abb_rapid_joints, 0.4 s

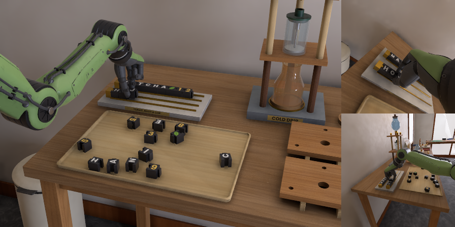R joints 35 -4 72 -70 -12, 671 -118 45, 2 -7 -100, 98 21 0, 10, tips 15 29 124, 15 63 125, 7 45 63, -10 43 56. Torso joints 682. Base. Camera -246 -778 596, 76 44 -49, 50 -87 0
MoveAbsJ [35.2,-3.8,72.0,-70.1,-12.2], vmax, fine, tool0;
g_MoveTo 9.7;
Set_thumb [15.2,29.3,124.1];
Set_index [15.2,62.8,125.3];
Set_middle [6.8,45.2,62.7];
Set_ring [-10.0,42.8,55.6];
Set_torso [682.3];
Set_base [0.0,0.0,0.0];

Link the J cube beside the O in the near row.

MoveAbsJ [34.9,-3.7,70.6,-68.4,-12.2], vmax, fine, tool0;
g_MoveTo 0.0;
Set_thumb [16.2,43.3,120.1];
Set_index [17.2,49.8,121.3];
Set_middle [6.7,45.3,62.7];
Set_ring [-10.0,42.5,55.8];
Set_base [-0.1,0.0,0.0];
